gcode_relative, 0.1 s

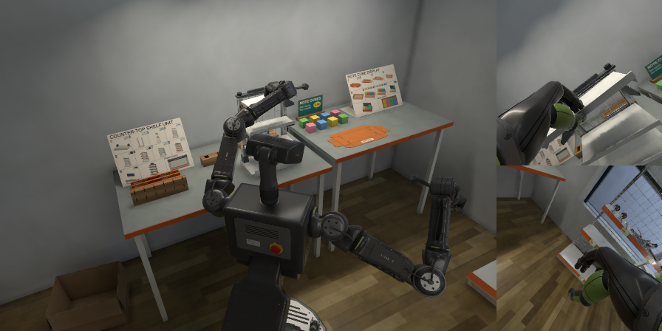R 290 -582 937, 7 -5 -100, 86 -50 8, 42, tips 15 18 124, 24 75 125, 6 75 125, -10 40 66, -21 39 59. L 674 188 1179, 41 36 -84, -63 -55 -55, 0, tips 15 -40 124, 21 -55 125, 5 -53 125, -13 -53 122, -28 -52 110. Base. Camera -837 -321 1798, 77 35 -53, 37 -93 -7

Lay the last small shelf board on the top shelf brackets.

T2 G91 G1 X1.2 Y1.0 Z-2.2 A0.1 B-0.2 C0.0 S0.0
